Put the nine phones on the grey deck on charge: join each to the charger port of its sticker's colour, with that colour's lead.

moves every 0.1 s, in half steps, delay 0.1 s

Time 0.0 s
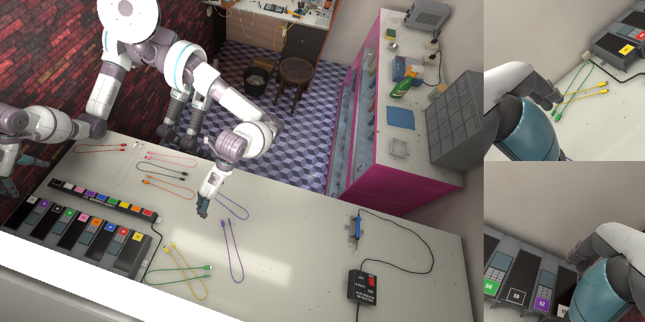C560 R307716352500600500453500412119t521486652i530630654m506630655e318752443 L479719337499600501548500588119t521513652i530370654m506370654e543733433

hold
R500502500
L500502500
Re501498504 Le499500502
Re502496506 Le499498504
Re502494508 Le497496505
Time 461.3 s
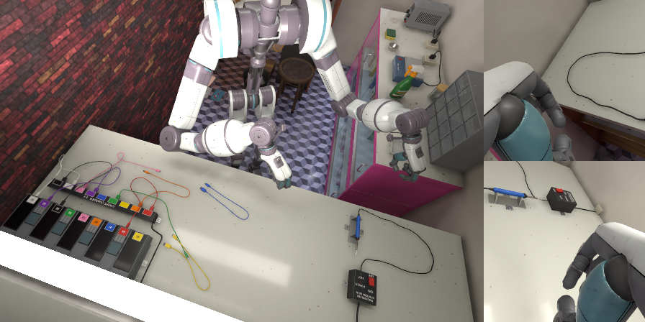C560 R546727359501600501553500415002t524542633i527575635m509554593e436730411 L679727369500600500447500585002t524458633i527425635m509446593e652739482

R502500499e562552538
Re564550539
Re567546540
Re569542542
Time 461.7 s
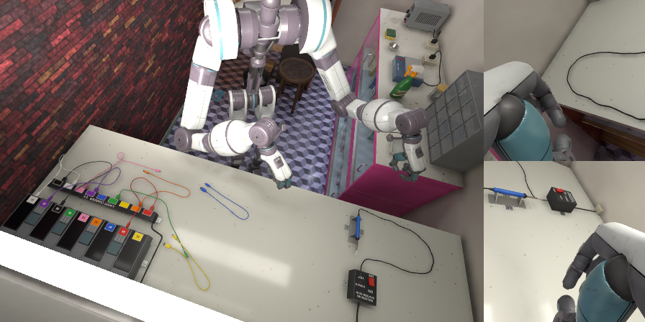C560 R546727359501600501553500415002t524542633i527575635m509554593e452744422 L679727369500600500447500585002t524458633i527425635m509446593e652739482

Re571538541
Re573536540
Re575532540
R501500502499500502500e577528539
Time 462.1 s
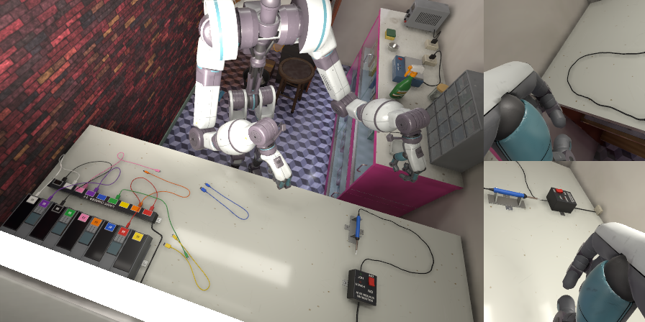C560 R546727359501600501553500415002t524542633i527575635m509554593e464750429 L679727369500600500447500585002t524458633i527425635m509446593e652739482

Re579522539
Re569516535
hold
hold
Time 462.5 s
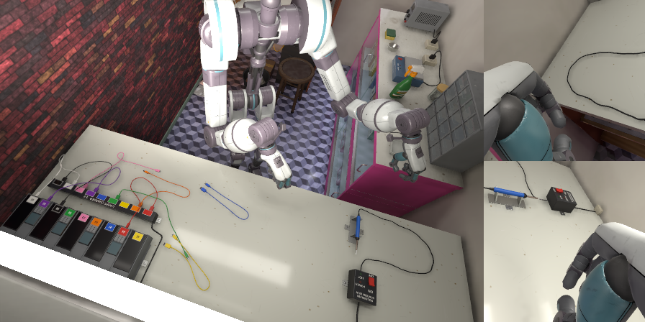C560 R546727359501600500553500415002t524542633i527575635m509554593e480755438 L679727369500600500447500585002t524458633i527425635m509446593e652739482

hold
R499500498
hold
hold
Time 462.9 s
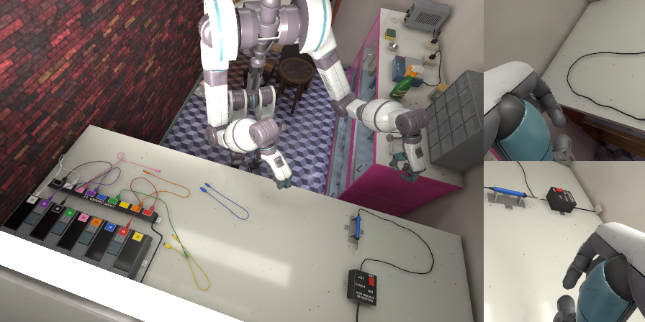C560 R546727359500600500553500415002t524542633i527575635m509554593e481756438 L679727369500600500447500585002t524458633i527425635m509446593e652739482

B500498497
B499495492
B498492486
B497488481
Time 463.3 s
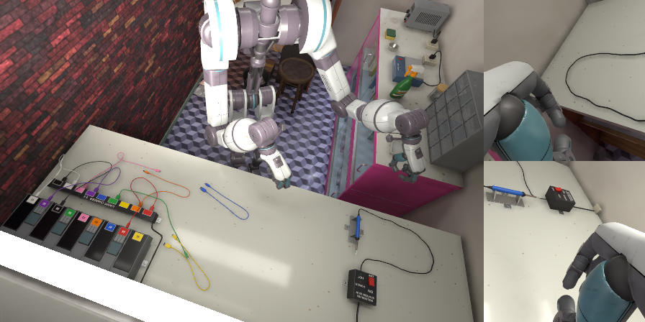C560 R544727359500600500552500415002t524542633i527575635m509554593e479755438 L678727367500600500448500585002t524458633i527425635m509446593e651739481

B496484475
B495481470
B494478465
B494475460
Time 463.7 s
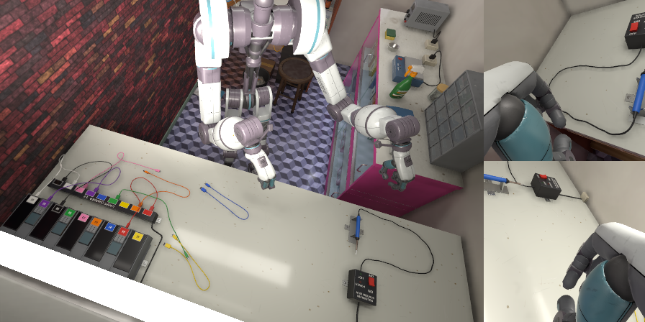C560 R528727359500600500546500411002t524542633i527575635m509554593e468755442 L661727358500600500454500589002t524458633i527425635m509446593e643739473

B493473455
B492471452
B491468448
B491466445
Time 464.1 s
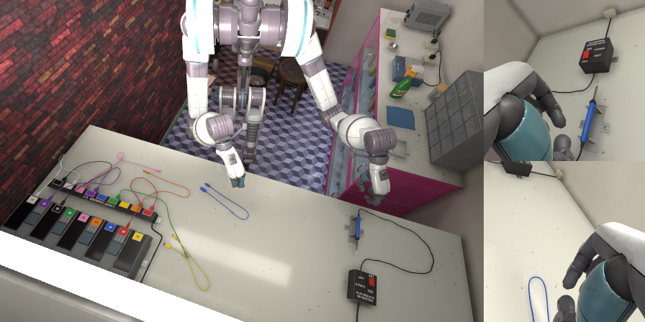C560 R498727361500600500534500406002t524542633i527575635m509554593e450755452 L630727342500600500466500594002t524458633i527425635m509446593e627739459

B490465442
B489464440
B489462439
B489462438
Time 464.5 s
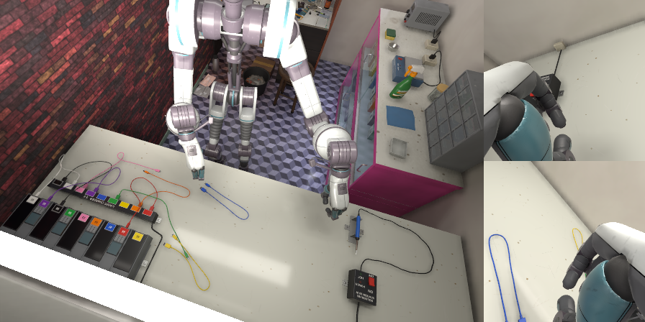C560 R459727370500600500517500402002t524542633i527575635m509554593e428755468 L586727329500600500483500598002t524458633i527425635m509446593e604739444

B489461437
B489461436
B489462437
B489462438
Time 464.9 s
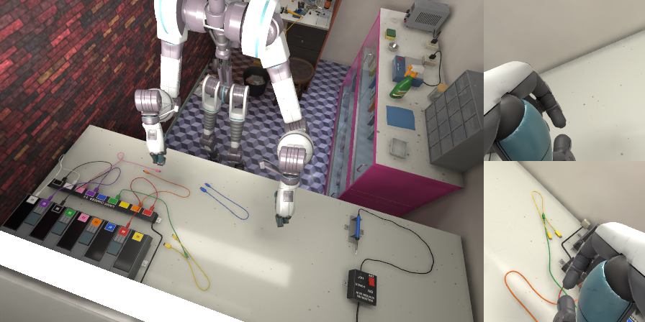C560 R420727387500600500498500400002t524542633i527575635m509554593e407756489 L537727323500600500501500600002t524458633i527425635m509446593e575739433

B490463439
B490464441
B491466444
B491468447
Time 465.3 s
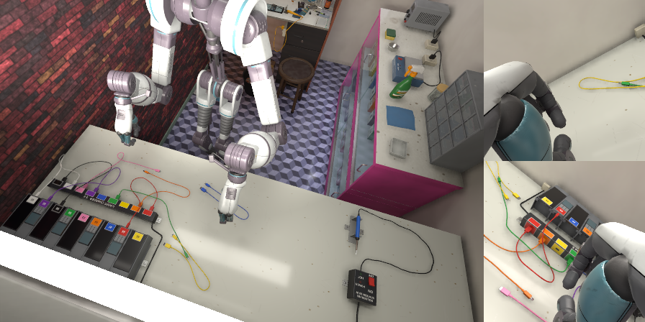C560 R385727411500600500480500402002t524542633i527575635m509554593e392756513 L488727327501600500520500598002t524458633i527425635m509446593e546739427

B492470450
B492472454
B493474459
B494477463
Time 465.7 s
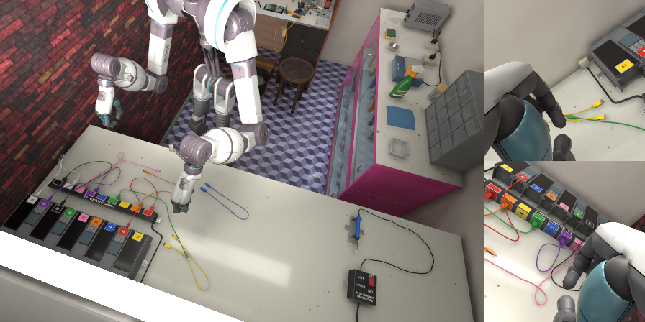C560 R360727435500600500466500406002t524542633i527575635m509554593e382756535 L449727336501600500534500594002t524458633i527425635m509446593e522739427

B495480468
B496483473
B497487478
B498490483
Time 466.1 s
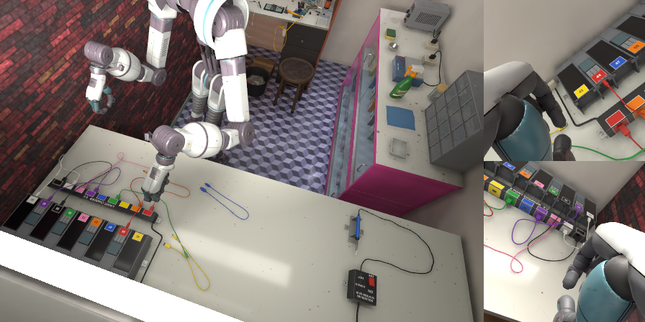C560 R346727453500600500456500410002t524542633i527575635m509554593e378756550 L425727346501600500543500590002t524458633i527425635m509446593e506739429

B499494489
B499497496
hold
hold
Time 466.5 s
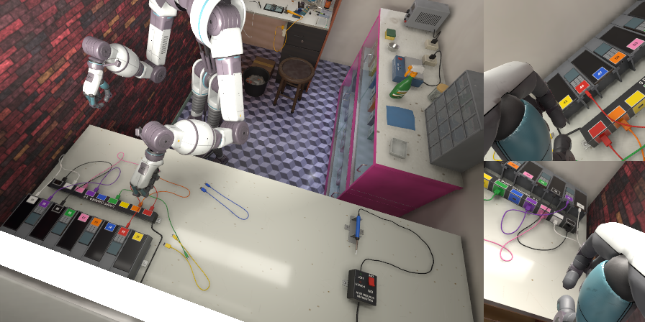C560 R341727460500600500453500412002t524542633i527575635m509554593e376756556 L416727349501600500547500588002t524458633i527425635m509446593e501739429

hold
hold
hold
L508512485t500503500i499497500
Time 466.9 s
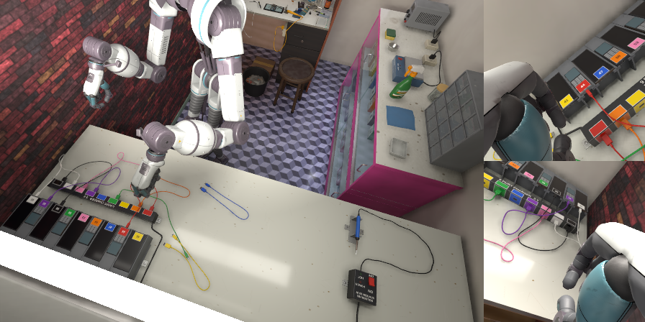C560 R341727459500600500453500412002t524542633i527575635m509554593e376755556 L417727349500600500547500589002t524458633i527425635m509446593e501739430

L519528467501502502500
L530546449502506501500
L540558433501508504500
L547568421502510506500
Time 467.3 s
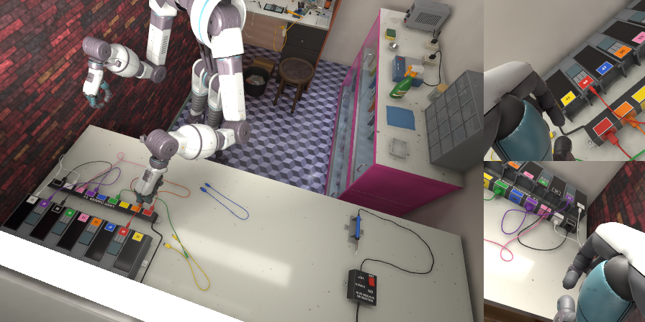C560 R341727459500600500453500412002t524542633i527575635m509554593e376756556 L420732343500600501548499588006t524461633i526422636m509446593e504739430

L550576416504512507500
L550576411504512507500
L550574411502512508500
L545570421502510506500
